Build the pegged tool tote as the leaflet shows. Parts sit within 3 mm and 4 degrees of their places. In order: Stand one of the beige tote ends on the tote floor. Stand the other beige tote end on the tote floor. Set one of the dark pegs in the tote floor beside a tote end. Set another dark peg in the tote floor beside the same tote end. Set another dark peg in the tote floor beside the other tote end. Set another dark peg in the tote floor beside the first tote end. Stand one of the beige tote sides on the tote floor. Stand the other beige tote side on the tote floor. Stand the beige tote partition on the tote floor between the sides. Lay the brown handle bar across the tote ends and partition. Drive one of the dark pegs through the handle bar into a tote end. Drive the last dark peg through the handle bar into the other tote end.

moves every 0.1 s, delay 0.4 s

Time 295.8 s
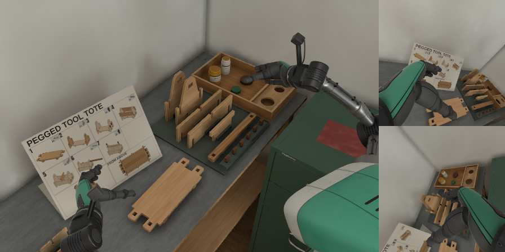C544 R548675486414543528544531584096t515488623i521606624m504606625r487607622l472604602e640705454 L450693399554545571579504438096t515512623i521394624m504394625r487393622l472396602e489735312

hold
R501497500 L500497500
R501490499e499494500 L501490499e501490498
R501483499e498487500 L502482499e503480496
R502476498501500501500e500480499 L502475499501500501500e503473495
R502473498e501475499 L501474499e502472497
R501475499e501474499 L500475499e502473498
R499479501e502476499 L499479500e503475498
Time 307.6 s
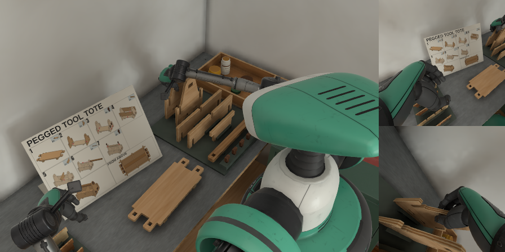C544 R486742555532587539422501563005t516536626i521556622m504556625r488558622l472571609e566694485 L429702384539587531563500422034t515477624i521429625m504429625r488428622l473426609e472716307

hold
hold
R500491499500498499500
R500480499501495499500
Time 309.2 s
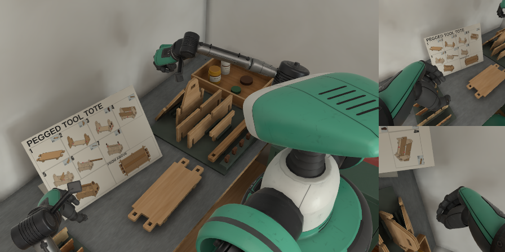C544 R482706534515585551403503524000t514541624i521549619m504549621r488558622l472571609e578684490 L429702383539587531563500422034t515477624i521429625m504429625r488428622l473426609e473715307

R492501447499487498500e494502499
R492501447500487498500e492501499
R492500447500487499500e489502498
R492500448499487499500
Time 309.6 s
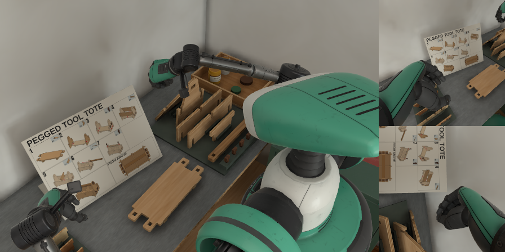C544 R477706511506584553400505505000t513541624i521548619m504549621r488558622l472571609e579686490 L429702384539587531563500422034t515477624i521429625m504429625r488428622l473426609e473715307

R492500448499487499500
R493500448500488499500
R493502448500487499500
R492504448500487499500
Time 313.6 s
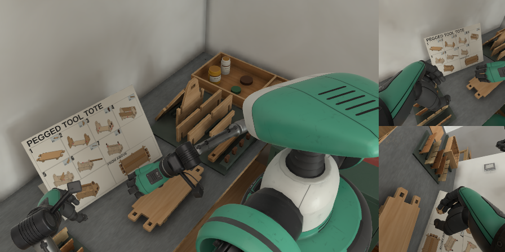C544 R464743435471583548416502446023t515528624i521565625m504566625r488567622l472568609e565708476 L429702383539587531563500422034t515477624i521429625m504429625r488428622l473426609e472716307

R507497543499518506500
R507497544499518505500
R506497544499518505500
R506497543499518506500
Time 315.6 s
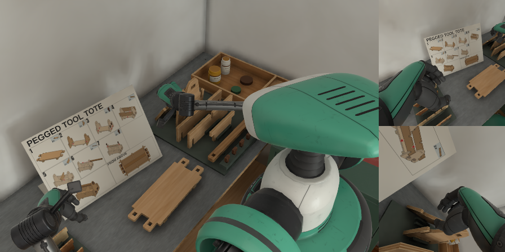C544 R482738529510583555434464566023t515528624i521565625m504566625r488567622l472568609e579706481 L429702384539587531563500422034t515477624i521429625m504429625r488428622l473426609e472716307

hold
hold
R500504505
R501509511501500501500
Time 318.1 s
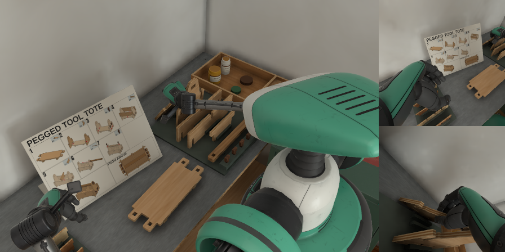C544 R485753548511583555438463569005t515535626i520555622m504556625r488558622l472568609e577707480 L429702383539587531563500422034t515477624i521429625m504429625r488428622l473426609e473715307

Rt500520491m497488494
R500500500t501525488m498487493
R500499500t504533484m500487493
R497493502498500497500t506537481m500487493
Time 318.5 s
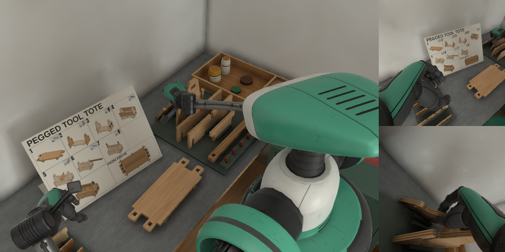C544 R485753548511583555437463568005t515535626i519554622m508556624r488558622l472568609e577707480 L429702383539587531563500422034t515477624i521429625m504429625r488428622l473426609e473715307

R493487505495500494500
R490482507493500491500
R490480507492500489500
R491478507492500489500
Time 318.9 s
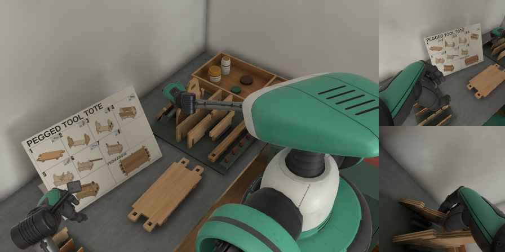C544 R485753549511583555437463569005t514534625i518553621m506554623r488558622l472568609e577707480 L429702384539587531563500422034t515477624i521429625m504429625r488428622l473426609e473715307

R492479506492500489500
R493481506491500488500
R494484505491500488500
R494487504492500489500
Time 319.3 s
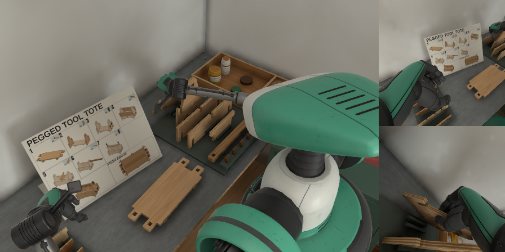C544 R482745551523586545433480572004t516536624i517556622m502554623r488558622l472568609e568702481 L429702384539587531563500422034t515477624i521429625m504429625r488428622l473426609e473715307

R495489504494500491500
R497493502496500495500
R499497500499500498500
R501499500
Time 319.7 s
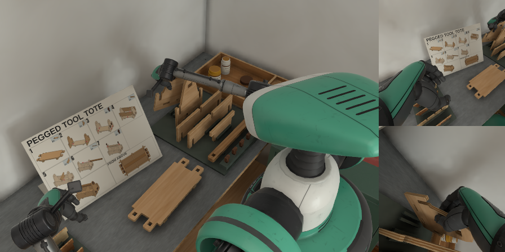C544 R480738553538587533432503573003t517537624i517557622m502553623r487558622l472568609e555693480 L429702384539587531563500422034t515477624i521429625m504429625r488428622l473426609e473715307

hold
hold
hold
R499491495500497500500
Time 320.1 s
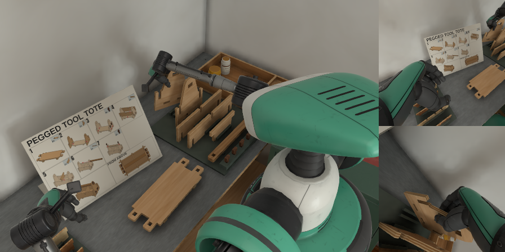C544 R479736553544585528432511573003t517537624i517557622m502553623r487558622l472568609e545687476 L429702383539587531563500422034t515477624i521429625m504429625r488428622l473426609e473715307

R499481490500494500500
R500472486501490499500
R500465481501487499500 L501499500
R499460474500485499500e524498514
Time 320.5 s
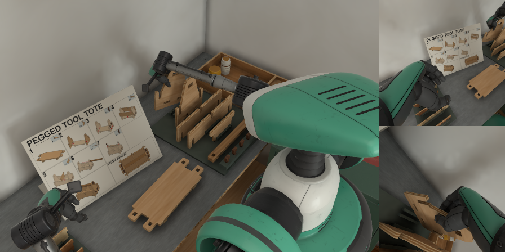C544 R479736554544585528432511573003t517537624i517557622m502553623r487558622l472568609e545687477 L429702384539587531563500422034t515477624i521429625m504429625r488428622l473426609e473715307

R497459468500483499500e521495513
R497464463500481498500
R496470458500481498500
R496478453499481498500
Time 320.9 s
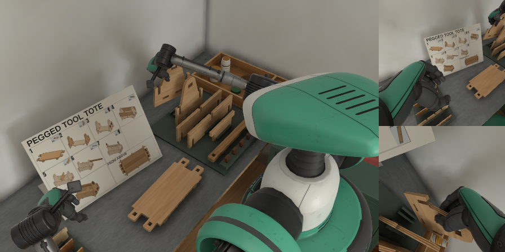C544 R478723547539585536421510560003t517537624i517557622m502553623r487558622l472568609e554689481 L429702384539587531563500422034t515477624i521429625m504429625r488428622l473426609e473715307

R496486449499482499500
R495493446500482499500
R495496445500482498500
R495499445500483498500
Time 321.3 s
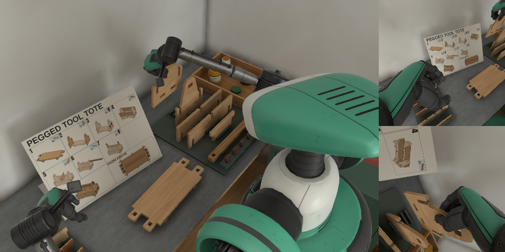C544 R475709531528584547407511536003t518537624i517557622m502553623r487558622l472568609e563688486 L429702384539587531563500422034t515477624i521429625m504429625r488428622l473426609e472716307

R495500445500483499500
R495500445499482499500
R495499445499482499500
R495499445500483499500e491502496
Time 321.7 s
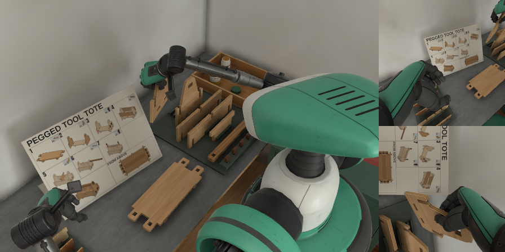C544 R473706508517583553401513510003t518537624i517557622m502553623r487558622l472568609e567691486 L429702384539587531563500422034t515477624i521429625m504429625r488428622l473426609e472716307

R495500446500483499500e489501495
R495501446500483498500
R495503447500483499500
R495507447500482499500
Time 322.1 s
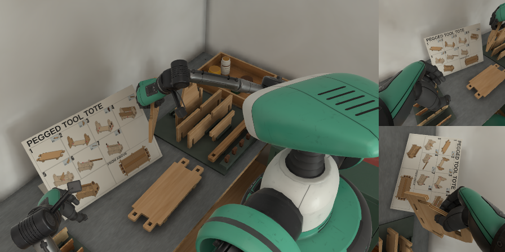C544 R469706485503583556402514484003t518537624i517557622m502553623r487558622l472568609e566694485 L429702384539587531563500422034t515477624i521429625m504429625r488428622l473426609e472716307

R495510448500482499500
R495515450500482499500
R496520452500482499500
R496524454500482499500
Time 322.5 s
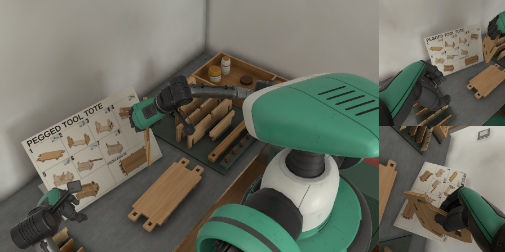C544 R466707461490582556410516459003t518537624i517557622m502553623r487558622l472568609e561695482 L429702384539587531563500422034t515477624i521429625m504429625r488428622l473426609e472716307

R496527456500482499500
R496530457500482499500
R496531458500483500500
R496530458500483500500
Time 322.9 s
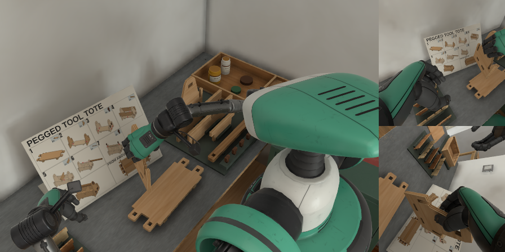C544 R463715439477582552425518437003t518537624i517557622m502553623r487558622l472568609e555699477 L429702384539587531563500422034t515477624i521429625m504429625r488428622l473426609e472716307

R497530461500483499500
R498529469499486499500
R500528479499490500500
R502525491500494500500
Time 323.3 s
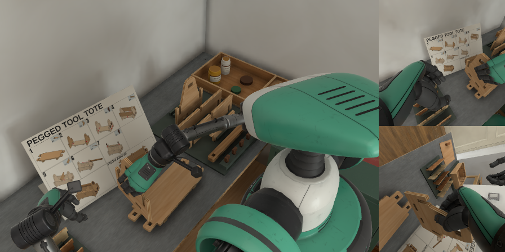C544 R460729420465582545444520419003t518537624i517557622m502553623r487558622l472568609e551704471 L429702384539587531563500422034t515477624i521429625m504429625r488428622l473426609e472716307

R503520499
R502510502
hold
R501500500
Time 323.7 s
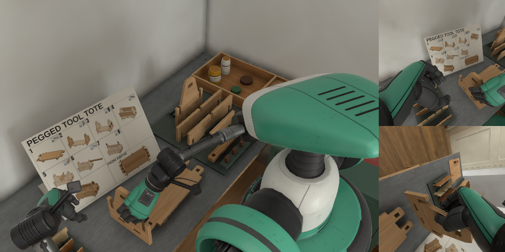C544 R459741408459583537461521410003t518537624i517557622m502553623r487558622l472568609e549709466 L429702383539587531563500422034t515477624i521429625m504429625r488428622l473426609e472716307

hold
hold
hold
R504503505502499500500
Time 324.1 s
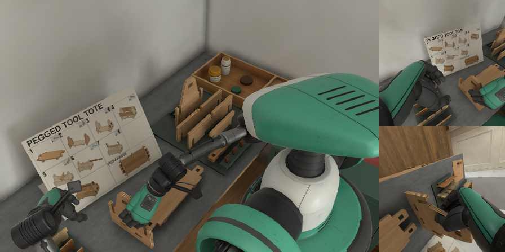C544 R460746409458583537461521410003t518537624i517557622m502553623r487558622l472568609e550711466 L429702384539587531563500422034t515477624i521429625m504429625r488428622l473426609e472716307

R506508509504498500500
R506509509503499499500
R505507506502499499500
R503504503
hold
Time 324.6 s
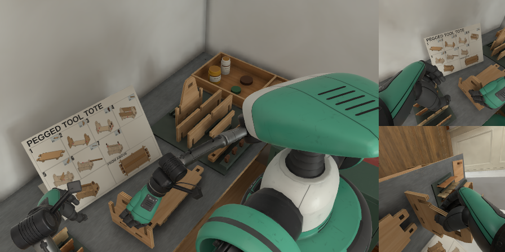C544 R460746409458583538462522410003t518537624i517557622m502553623r487558622l472568609e551711466 L429702384539587531563500422034t515477624i521429625m504429625r488428622l473426609e472716307

hold
R501499502500501500500
R502499504
R503499506501501500500
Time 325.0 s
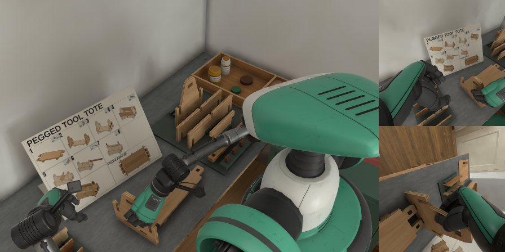C544 R462750412459582540464525410003t518537624i517557622m502553623r487558622l472568609e553711468 L429702384539587531563500422034t515477624i521429625m504429625r488428622l473426609e472716307

R504499506
R504499505
R504498505
hold
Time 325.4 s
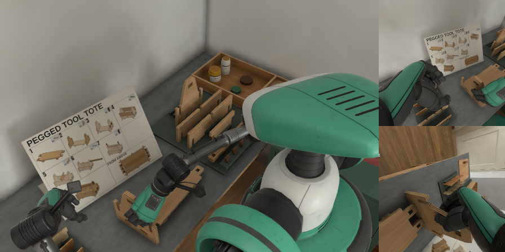C544 R463750413459582540463525411003t518537624i517557622m502553623r487558622l472568609e554711468 L429702384539587531563500422034t515477624i521429625m504429625r488428622l473426609e472716307

hold
hold
R501500501501498500500
R503500503502497499500
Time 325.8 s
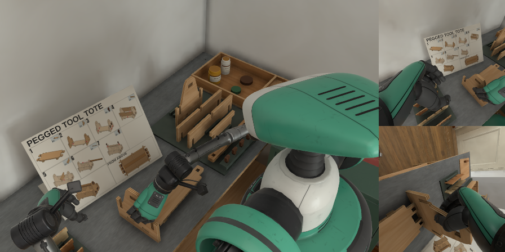C544 R464749416459582541463526411003t518537624i517557622m503553623r487558622l472568609e556710470 L429702384539587531563500422034t515477624i521429625m504429625r488428622l473426609e472716307

R504499505
R505499506
R506499507
R506499507
